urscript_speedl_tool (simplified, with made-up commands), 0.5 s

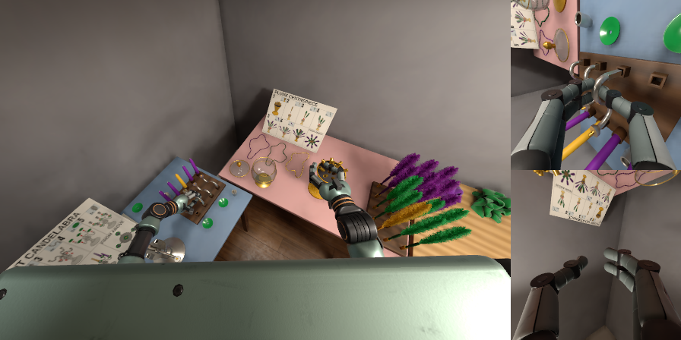R 234 506 335, -10 25 96, -98 17 -14, 23, tips 0 -20 145, 12 20 147, -12 20 147. L -298 809 347, 37 71 60, -33 70 -63, 3, tips 0 11 145, 12 -9 146, -12 -9 146. Base. Camera 1683, 0 84 54, 100 0 0

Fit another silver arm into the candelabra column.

right: speedl(in_tool([0.000, 0.000, 0.000, 0.00, 0.00, 0.00]), a=5)
right: rq_move(207)
right: set_thumb([0.000, 0.000, 0.000])
right: set_index([0.000, 0.000, 0.000])
right: set_middle([0.000, 0.000, 0.000])
left: speedl(in_tool([0.010, -0.002, -0.205, -0.10, 0.57, 1.00]), a=5)
left: rq_move(255)
left: set_thumb([0.000, 0.000, 0.000])
left: set_index([0.000, 0.000, 0.000])
left: set_middle([0.000, 0.000, 0.000])
set_base([0.000, 0.000, 0.000])
